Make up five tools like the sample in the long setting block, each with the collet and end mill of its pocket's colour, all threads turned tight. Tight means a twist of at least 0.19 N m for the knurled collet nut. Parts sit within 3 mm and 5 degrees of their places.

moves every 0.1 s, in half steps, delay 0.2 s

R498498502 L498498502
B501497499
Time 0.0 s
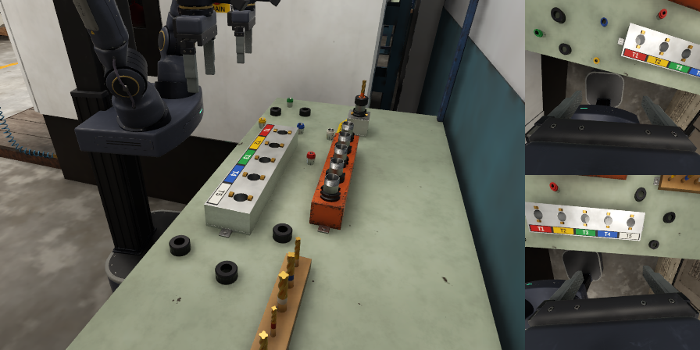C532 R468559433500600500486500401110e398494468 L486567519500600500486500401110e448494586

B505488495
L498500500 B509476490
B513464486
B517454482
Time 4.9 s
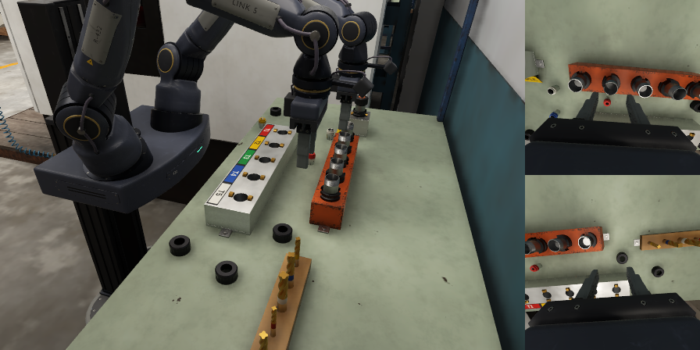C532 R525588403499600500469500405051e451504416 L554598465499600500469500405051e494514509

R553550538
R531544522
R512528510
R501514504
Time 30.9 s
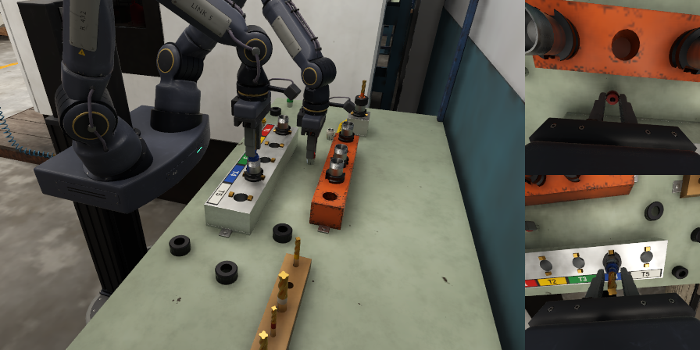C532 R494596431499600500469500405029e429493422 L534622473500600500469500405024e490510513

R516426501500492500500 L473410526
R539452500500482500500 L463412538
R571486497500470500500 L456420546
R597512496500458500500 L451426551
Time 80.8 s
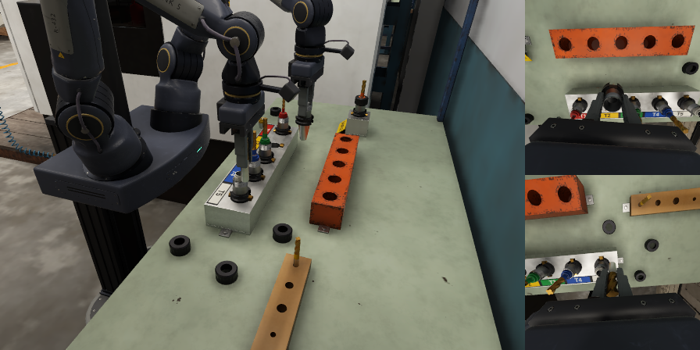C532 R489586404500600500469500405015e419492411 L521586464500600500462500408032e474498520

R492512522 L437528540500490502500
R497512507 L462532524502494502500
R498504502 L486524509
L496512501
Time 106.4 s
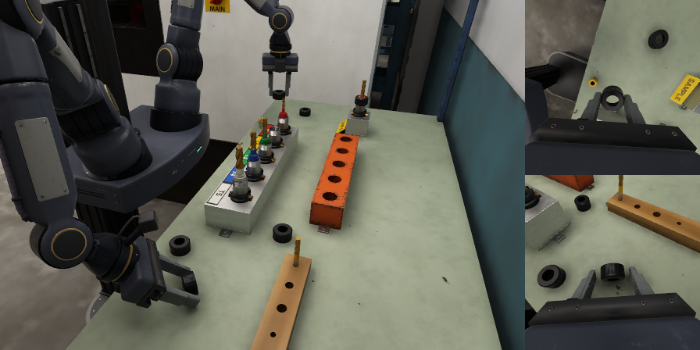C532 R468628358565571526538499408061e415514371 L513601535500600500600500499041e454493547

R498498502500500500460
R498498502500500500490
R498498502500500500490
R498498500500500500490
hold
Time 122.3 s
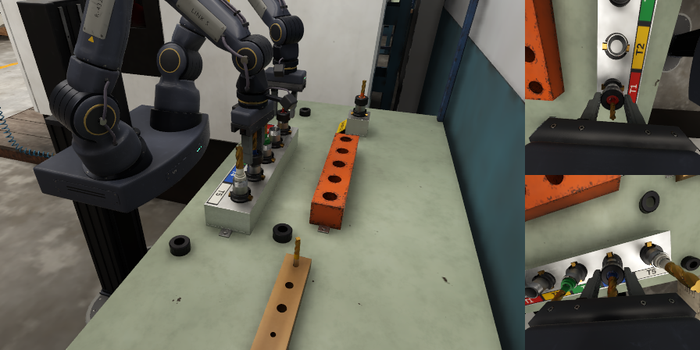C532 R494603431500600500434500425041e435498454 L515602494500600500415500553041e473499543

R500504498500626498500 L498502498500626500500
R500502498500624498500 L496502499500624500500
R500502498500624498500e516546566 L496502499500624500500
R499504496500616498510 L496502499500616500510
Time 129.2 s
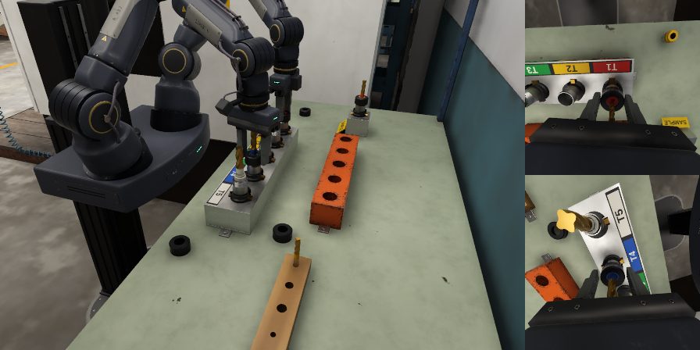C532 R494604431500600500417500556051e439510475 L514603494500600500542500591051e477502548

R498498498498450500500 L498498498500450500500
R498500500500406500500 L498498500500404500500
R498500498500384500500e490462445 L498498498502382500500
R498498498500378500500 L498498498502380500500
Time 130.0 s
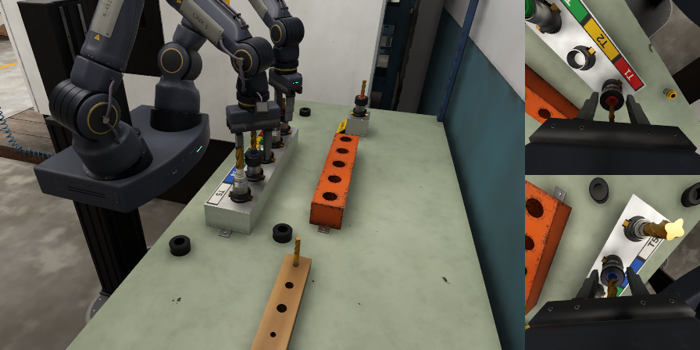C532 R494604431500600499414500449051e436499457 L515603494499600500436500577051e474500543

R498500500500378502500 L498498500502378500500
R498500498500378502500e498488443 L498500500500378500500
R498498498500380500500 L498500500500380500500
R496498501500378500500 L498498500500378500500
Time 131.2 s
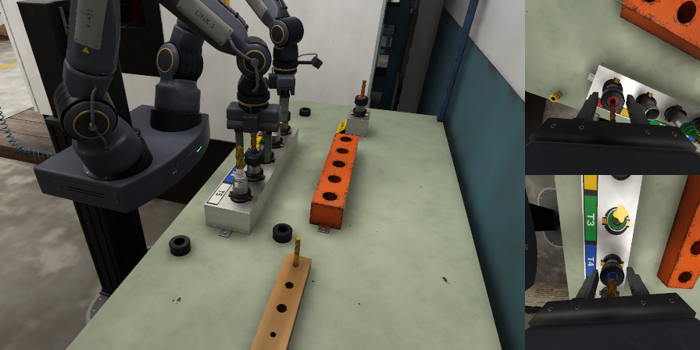C532 R494604431500600499600500509051e435494424 L514603494500600500524500403051e468495533

R498498500500378500500e502506471 L498498500500378500500
R496500501498386500500 L498498500500386500500
R498500500498428500500 L498498500500428500500
R498498500500472500500 L498498500500472500500
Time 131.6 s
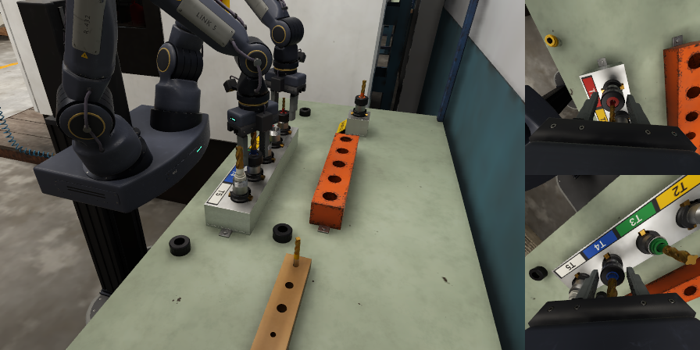C532 R494604431500600499557500582051e435495417 L515603494500600500590500457051e466494529

hold
hold
R498500500500502500460 L498500500500500500460
R498500500500502500460 L498500500502500500460
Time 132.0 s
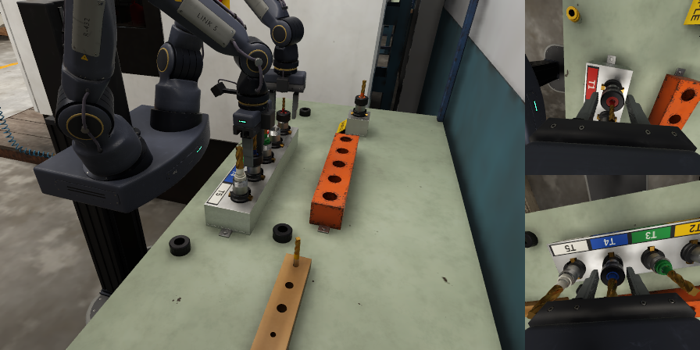C532 R494603431500600499537501593051e435496416 L514603494499600500597501478051e466494529

R498500500500500500460 L498498500502500500460
R498498500
R498498500500500500460 L498498500500500500460
R498498498500500500490 L498500500500500498490
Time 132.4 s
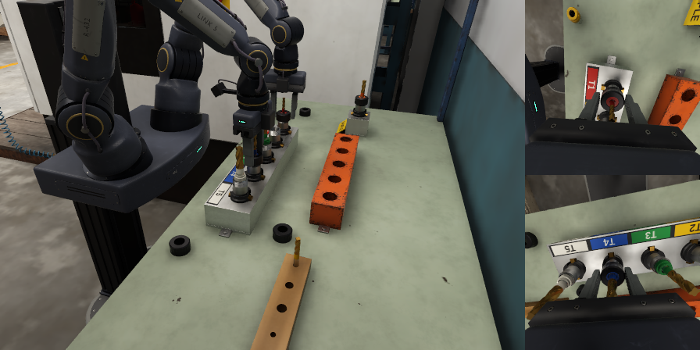C532 R494604431500600499537501593041e435496416 L515603494499600501597501478042e466494528

R498498498500508500490 L498500500498508498490
R498498500500550500490 L498500500498550500490
R498498500500596500500 L498500500500596500500
R498500500500620498500 L498500500500620500500
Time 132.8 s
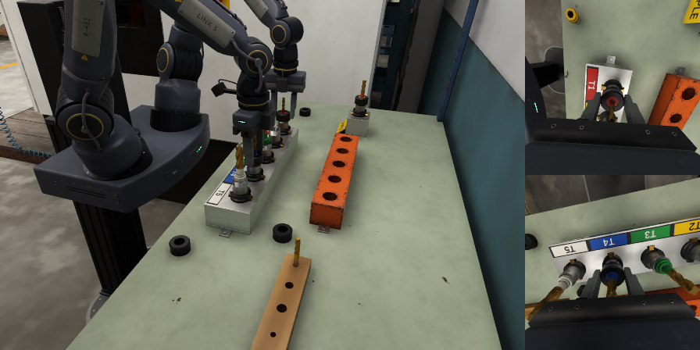C532 R494604431500600499550501587041e435495417 L515603494500600500593500464041e466494529

R498500500500620498500e498494539 L498500500500620500500
R498500500502624498500 L498500500500624500500
R498500500500624498500 L498500500498624500500
R500500500500620498500e501498543 L496500501498620500500
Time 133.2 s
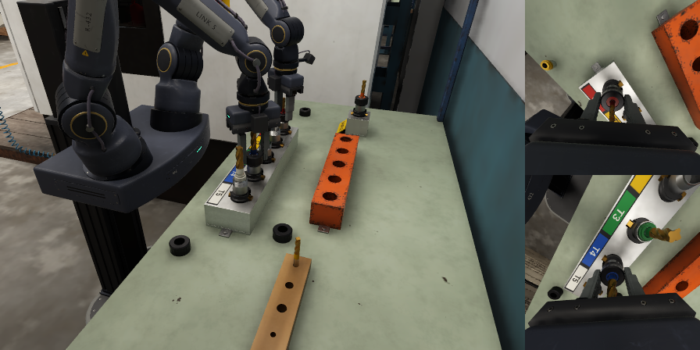C532 R494604431500600499599500516041e435494424 L515603494500600501531501405041e468495533

R500500500500622498500 L496500501500622500500
R500500500500624498500 L496500501500624500500
R500500498499620496500e500502551 L496500501500622502500
R500500498499622496500 L496500501500622502500
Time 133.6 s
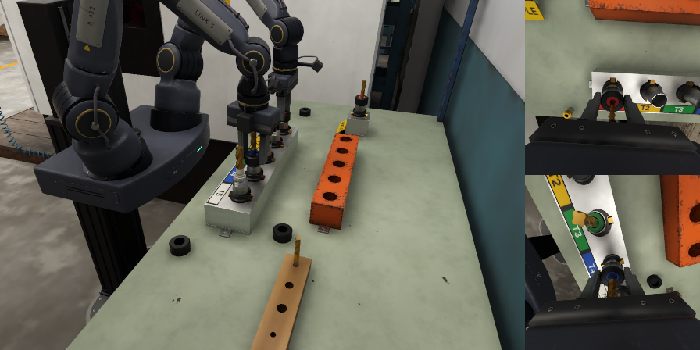C532 R494604431499600500574500433041e435494433 L515603493500600500446500416041e470496537

R500500498497624496500 L496500501500624502500
R500500498498624498500e503512565 L496500503500624502500
R498500498498622498500 L498500502500622502500
R498500498498622498500 L498500502500622502500
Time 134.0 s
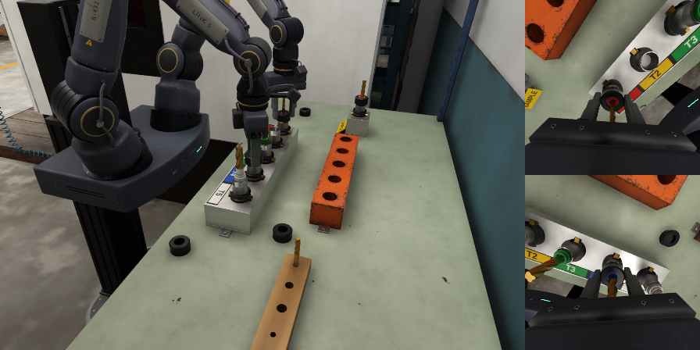C532 R494604431500600500495500400041e435495444 L515603493500600500401500490041e472498540

R498500498498620498500 L498500502500620500500
R498500498498624500500e509528572 L498500502500624500500
R498500498498622500500 L498500502502622500500
R498500498498620500500 L498500502502622500500
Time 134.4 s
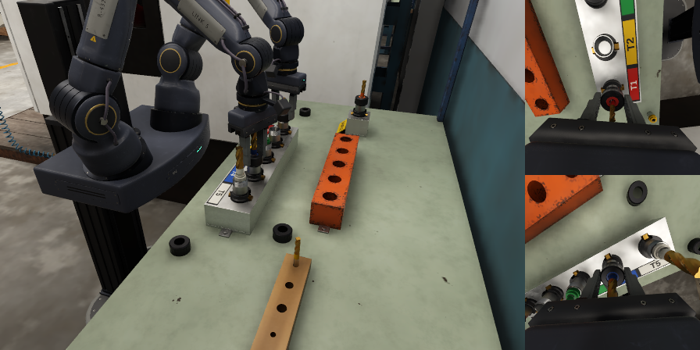C532 R494604431501600500418500442041e436500457 L514603493500600499430500571041e474500544

R498500498500622500500e514538567 L498500502500624500500
R498500498500624500500 L498500502500624500500e519514521
R498500498500616498510 L498500502502616500510
R498500498498574498500 L498500500502574500500
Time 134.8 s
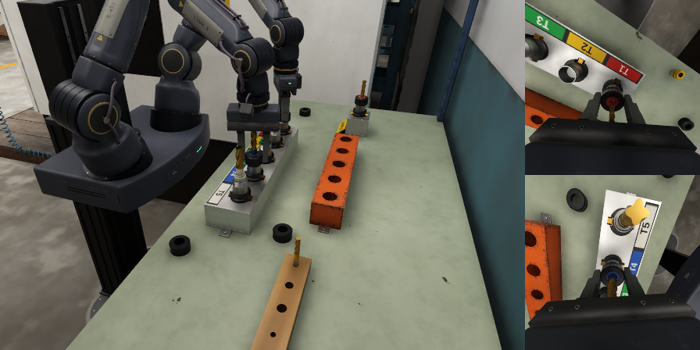C532 R494604431500600500404500526041e439507471 L514603493500600499511501599041e476502547

hold
R498500498500504500500
hold
L498498498500500500500
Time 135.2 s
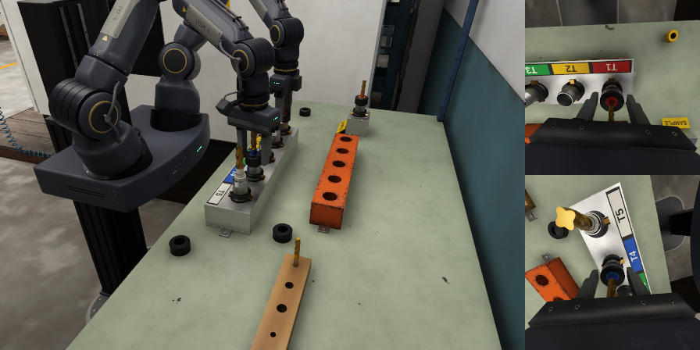C532 R494604431501600499417501556051e440510475 L514604494500600500542500591051e478503549

R498498498500490500500 L498498500500492500500
R498498498500450500500 L498500500500450500500
R498500498500406500500 L498500498500404500500
R498500498498382500500e489464447 L498498498500382500500
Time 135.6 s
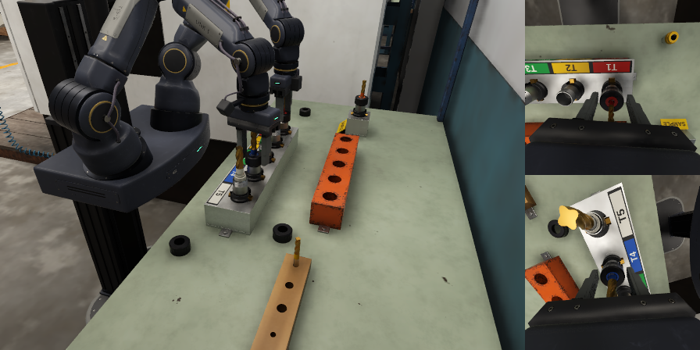C532 R494604431500600499410501544051e439509473 L515604494499600500529500596051e477503548

R498498498498376500500 L498498498502378500500
R498498500500378502500 L498498498502378500500
R498498500500376502500e493472438 L498498498500376500500
R498498498500380500500 L498498500500378500500
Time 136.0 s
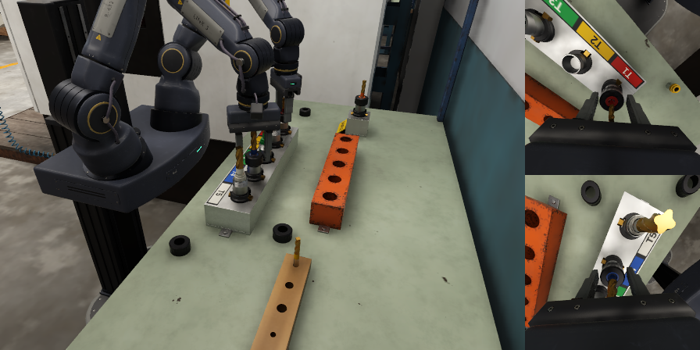C532 R494604431500600499409500458051e437501460 L514604494499600500445500583051e475500544

R496498501500378500500 L498498500502378500500
R498500498500380500500 L498498498502380500500
R498500498498376500500e498486443 L498498498500376500500
R498498500498380500500 L498498500500378500500
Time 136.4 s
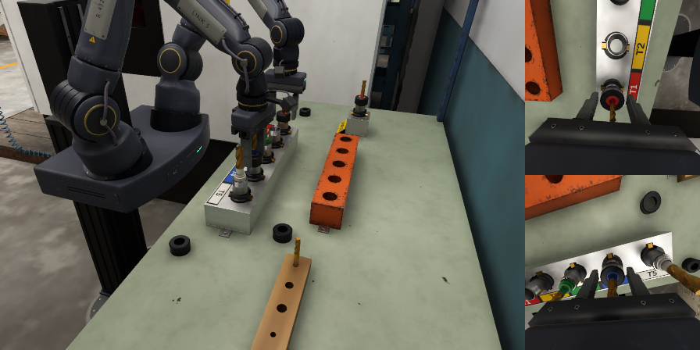C532 R494604431500600499476500403051e435496447 L514604494499600500400499509051e473499541

R498498500500380502500 L498500500500378500500
R498498498500380502500e502496451 L498500498502380500500
R498498498500380500500 L498498498502380500500
R498500500500380500500 L498498500500380500500
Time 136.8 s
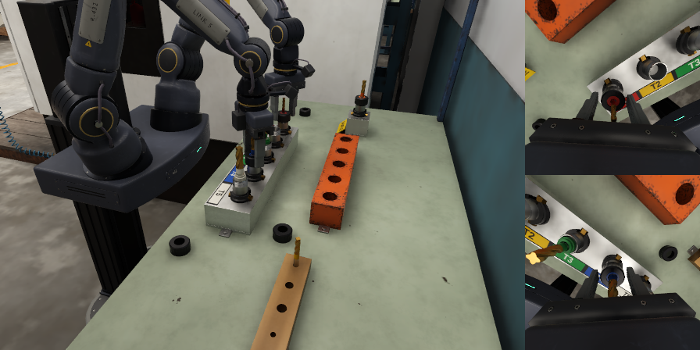C532 R494604430500600499561499421051e435494435 L515604494499600500431500428051e471497538

R498500500498378500500 L498498500500376500500
R498498500498378500500e502502461 L498500500500376500500
R498498500500380500500 L498500500500380500500
R498500500500380502500 L498498500500380500500
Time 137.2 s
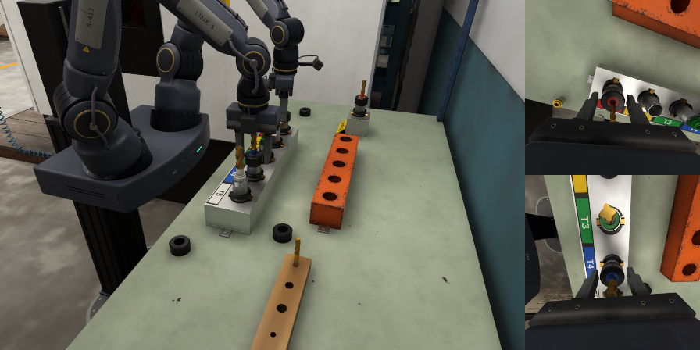C532 R494604431501600499600499497051e435494426 L515604494499600500513500401051e469496534

R498500500500376502500e503506467 L498498500502376500500
R498498500500376500500 L498498498502376500500
R496498501500386500500 L498498498500386498500
R498498498500428500500 L498498500500426498500
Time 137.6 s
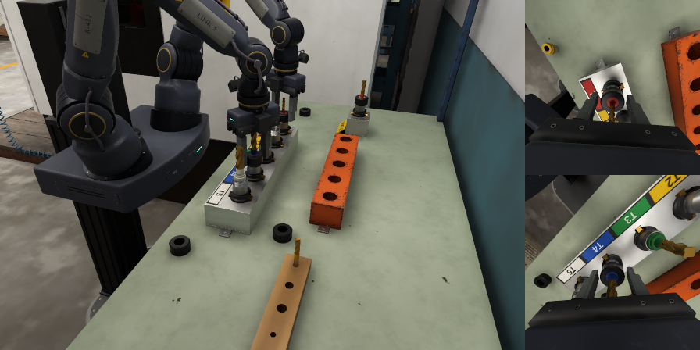C532 R494604431500600499565500576051e435495418 L514604494499600500585501447051e467495530

R498498500500474500500
hold
R498500500 L498500500500500500500
hold
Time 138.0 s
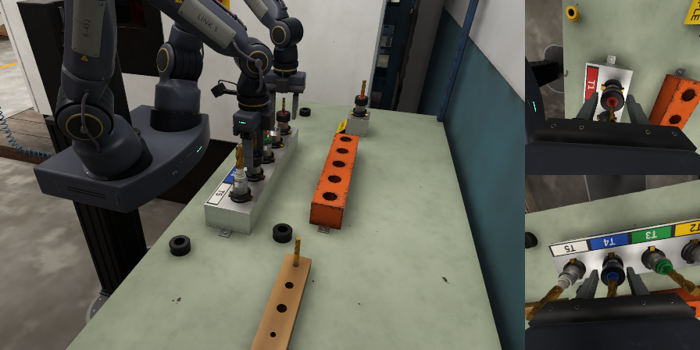C532 R494604431500600499537501593051e435496415 L515604494500600500597500478051e466494529

L498498500
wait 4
R498498500500500500460 L498498502500500500460
R498498500500500500460 L498498502500500500460
R498498500500500500460 L498498500500500500460
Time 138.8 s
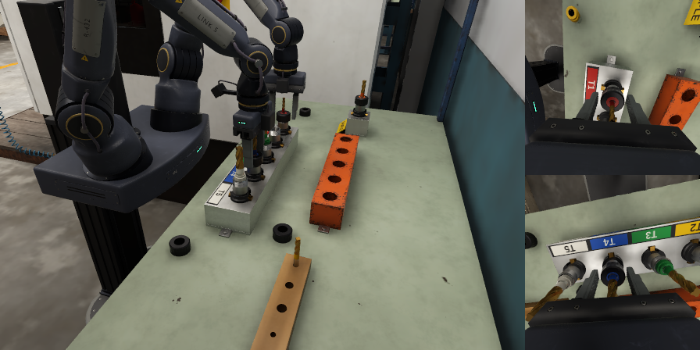C532 R494604430500600499538500593051e435496415 L514604494500600500597500478051e466494529

hold
R498500500500500500460 L498500500500500500460
R498500500500500500490 L498500500500500500490
R498500500500526498490 L498500500500526500490
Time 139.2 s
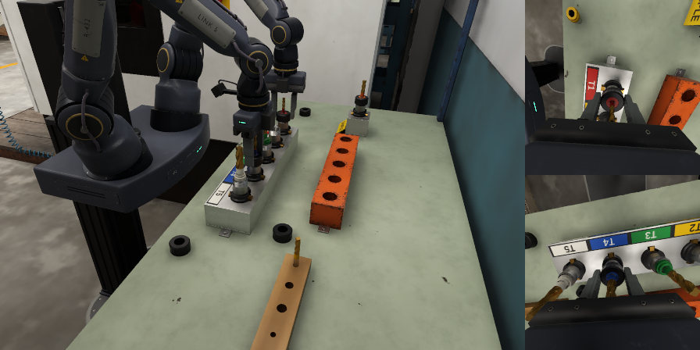C532 R494604431500600499538501593041e435496415 L515603494500600500597500478041e466494529

R498500500500570498490 L498500500500572500490
R498500500502604500500e499494533 L498500500500604500500
R498500500502616498500 L496500501500614500500
R498500500500618498500 L496500501500618500500
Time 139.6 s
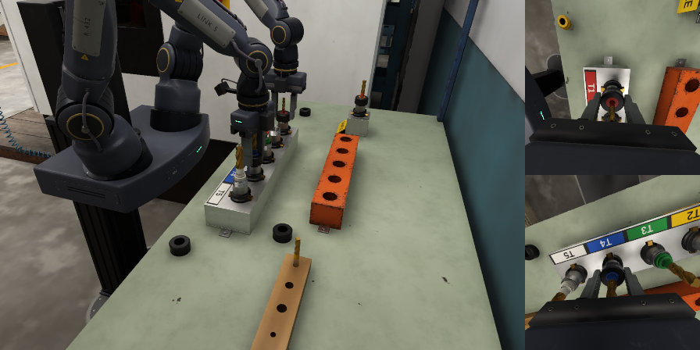C532 R494604431500600499566501575041e435495419 L515603494500600500585500447041e467495531

R498500500500618498500 L496500501500618500500
R498500498500618498500 L496500501500618502500
R498500498500616498500e501498543 L496500501500616502500
R498502498500618498500 L496500501500620500500
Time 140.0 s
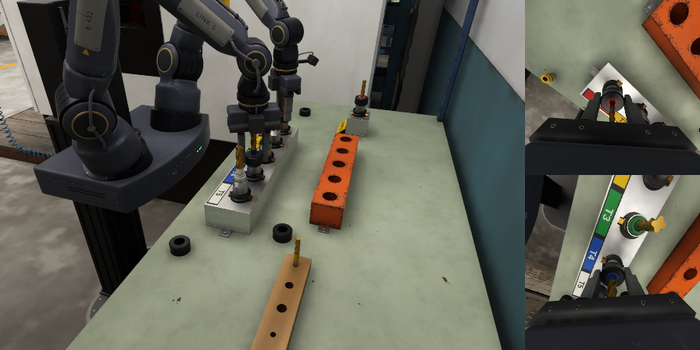C532 R494604431500600499600500499041e435494426 L515603494500600500516500401041e469496535

R500502498500616498500 L496500503500618500500
R500502498500616498500e502504551 L496500503500618502500
R500502498498618498500 L496500503502618502500
R498502498498620498500 L496500503502618500500
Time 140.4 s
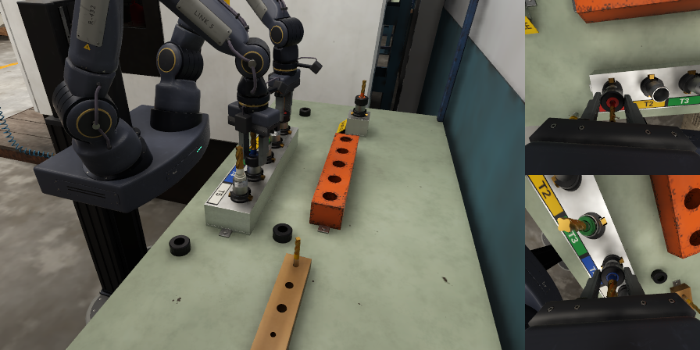C532 R494604431500600500565500424041e435494436 L515603493500600500435500424041e471497538

R498500498498618498500 L497500505500618500500
R498500498498618498500e503514565 L497500505500618500500
R498500498498618498500 L499500504502618500500
R498500498498618498500 L499502504502618500500
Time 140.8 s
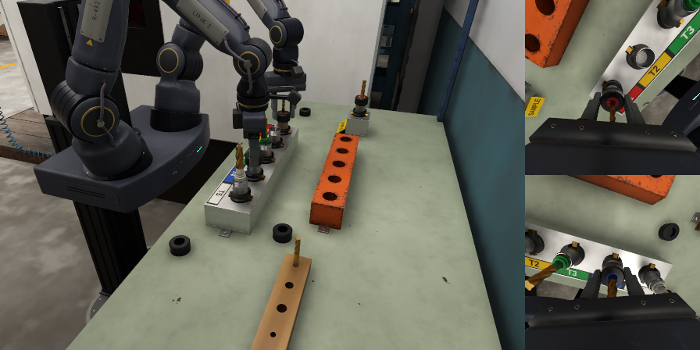C532 R494604431500600501484501401041e435496447 L514604493500600499400500500041e473499542

R498500498498618500500 L499502504502618500500
R498500498498618500500e513530571 L499500504502618500500
R498500498498616500500 L499500504502618500500
R498500498498616500500 L498502500500620500500
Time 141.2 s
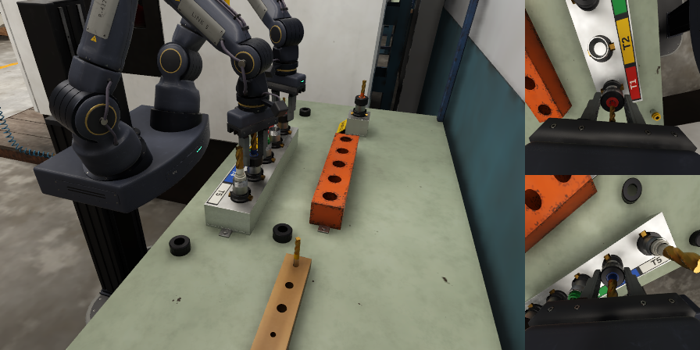C532 R494604431501600500415501448041e437501460 L514604494500600500434500575042e475500544

R498500498500618500500 L496502501500622500500
R498500498500598500500e513538550 L496500503500604500500
R498500498500572500500 L496500503500574500500
R498500500500546498500 L496500503502546500500
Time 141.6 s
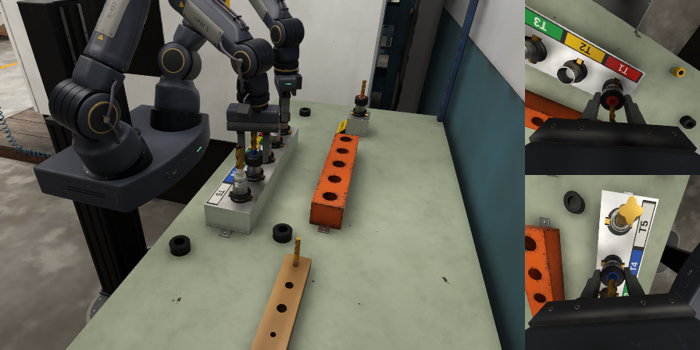C532 R494604431500600500404500527041e439508472 L515604494500600500512500599042e477502547

R498500500500528498500 L496500503502528500500
R498500500500516498500 L498500502502518500500
L498500502500510500500
hold
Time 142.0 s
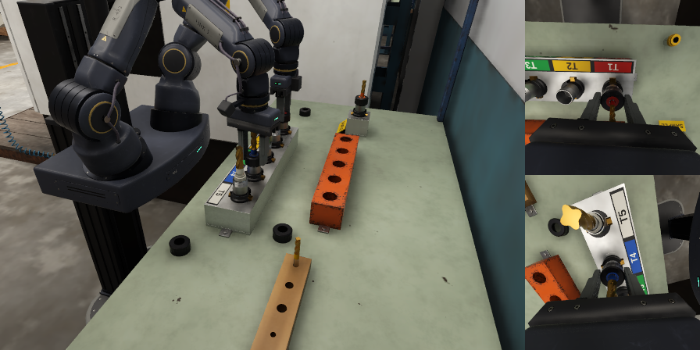C532 R494604431500600499416501554041e439510475 L514604494500600500540500592042e477503548

R498500498
hold
R498500498500510500500 L498500502502510500500
R498500498500524500500 L498500502502524500500
R498500498500530500500 L498500502500530500500
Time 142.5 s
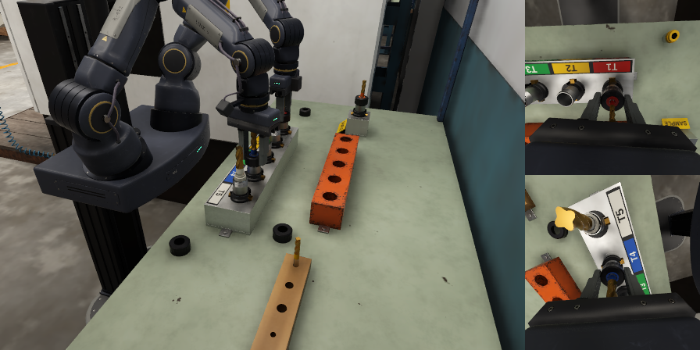C532 R494604431501600499417501556041e440511475 L514604494500600500542500591041e477503548

R498500498500528498500 L496500503500524500500
R498500498500520498500 L496500503502516500500
hold
hold
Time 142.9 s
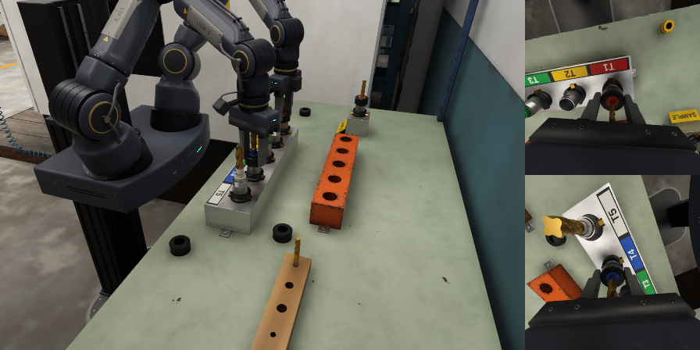C532 R494604431500600500427500568042e440512477 L514604494500600499556501583041e478503549

R498500500500506500513 L498500502502504500513
hold
hold
hold
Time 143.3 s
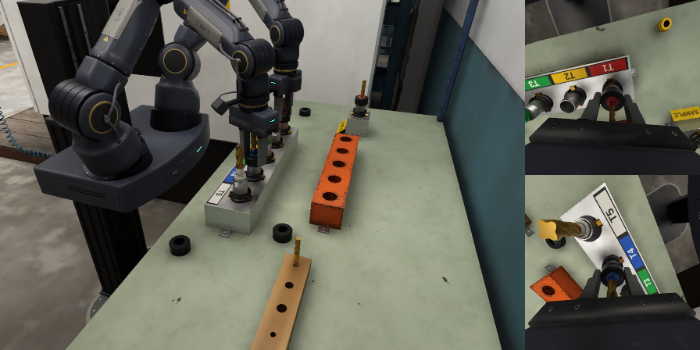C532 R494604431500600500428500570041e440512477 L514604494500600500558500582041e478503549

hold
hold
R498496498 L498496498
R498482498 L498482498
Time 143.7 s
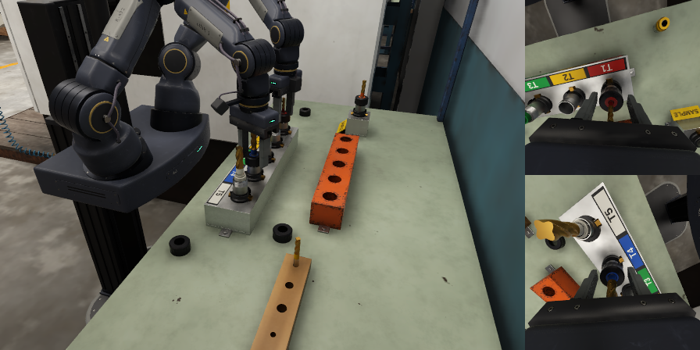C532 R494604431500600500429500571054e440512477 L515604494500600500559500581054e478503549

R498462498 L498462498
R498432500 L498430498
R498408500500498498506e465480497 L496408501500498500490
R493404497500492500500 L495410505500484500500
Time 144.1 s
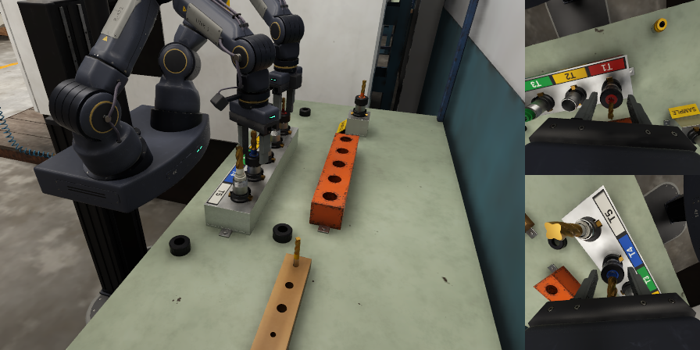C532 R494599431500600500429500571054e437510476 L515599494500600500559500581054e474501550

R490414490500482500500 L493428514500466500500
R481440475500454500500 L488462523500440500500
R467464460498424500500 L484490532500418500500
R460484453498406502500 L483510538500404500500
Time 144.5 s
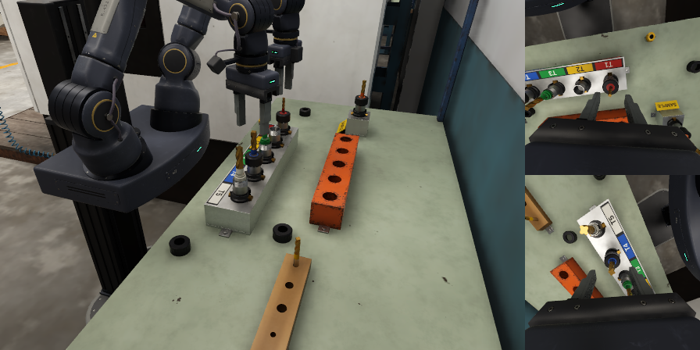C532 R493580429501600499423501563060e429503472 L514582496500600500544500590044e463497551

R459494449498400502500 L482518541500398500500
R459500449500398500500e458460415 L482526541500398500500
R459506449500398500500 L482528541502398502500
R459514449498400500500 L482530541502398502500
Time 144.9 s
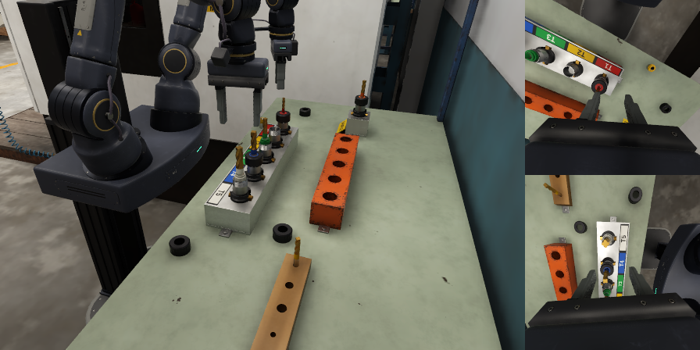C532 R485577420500600499400500500060e419493455 L511584504500600500475500597044e456495553

R459520449498400502500 L484532540500398500500
R459528451498400502500 L482532541500400498500
R459538449500398500500 L482534543500398500500
R459548449500400500500 L482534543500398500500
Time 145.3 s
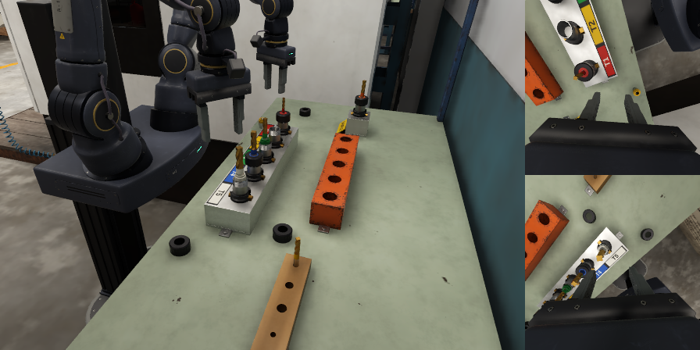C532 R477581409500600499426500432060e410489434 L508591513500600500416500554044e451494553

R459558449498400500500 L482536543502398500500
R459566451498400500500e503506448 L482536541502400500500
R459574451498398500500 L482538543500398500500
R461578451498402500500 L484540542500398500500
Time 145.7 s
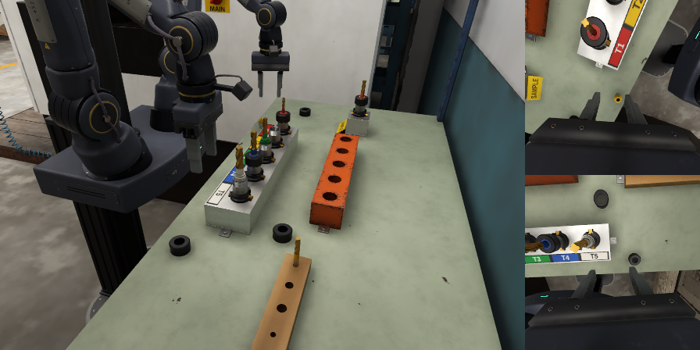C532 R469592398501600499491499400060e407489417 L504599522500600500402500482044e449494554

R461582451498402500500 L482546543500398500500
R467580458498416502500 L483550538500408500500
R470578465500432502500 L485554534500418500500
R481560479500458500500 L490546522500446500500
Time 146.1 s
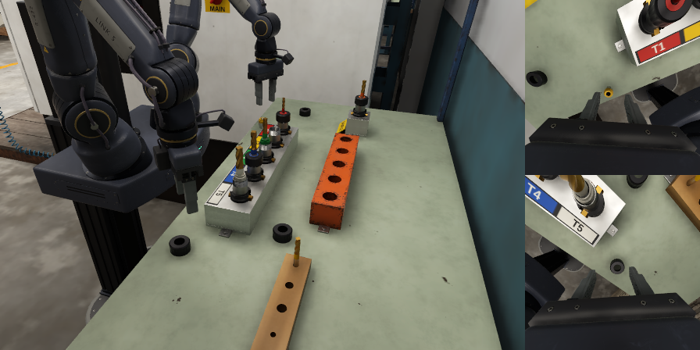C532 R461609388501600499558499419060e417491411 L501608531500600500439500421044e451494554

R490538490500480498500 L494532511502472500500
R495516497 L497516505502490500500
hold
hold
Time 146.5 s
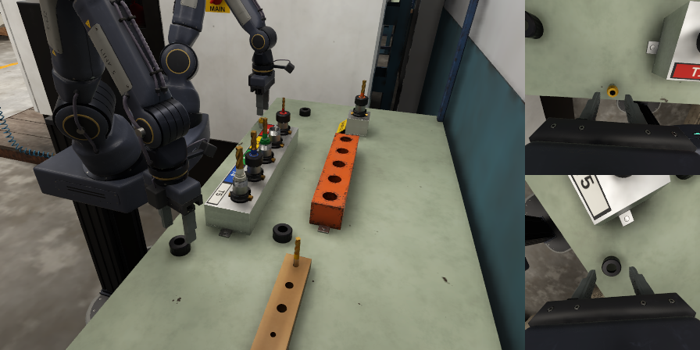C532 R458620384501600499578499437060e425494407 L499617535500600500469500405044e457496554

hold
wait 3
R496506501 L498506498
R496516503 L498512498
R498528502 L498522498
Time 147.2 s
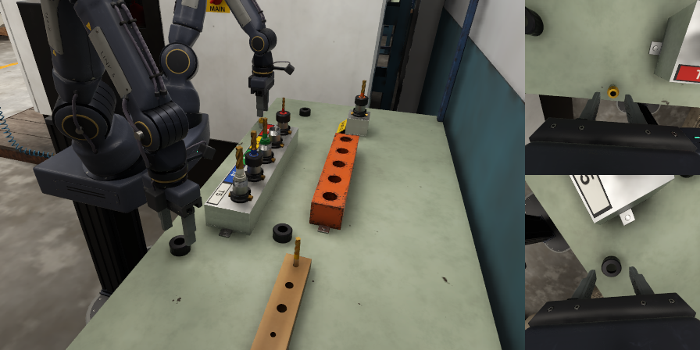C532 R458620384501600499578499437060e425494407 L499617535500600500469500405044e457496554

R498534500 L498528498
R498528498 L498524498e526512507
R498516500 L498514500
R498506500 L496506503
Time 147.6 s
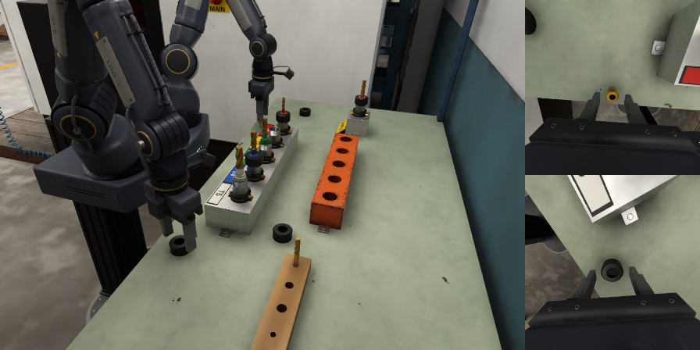C532 R458627384500600499578499437060e432497405 L499622534500600500469500405044e463498555

hold
hold
R498500500500500500460 L498498500500500500460
R498498500500500500460 L498498500500500500460
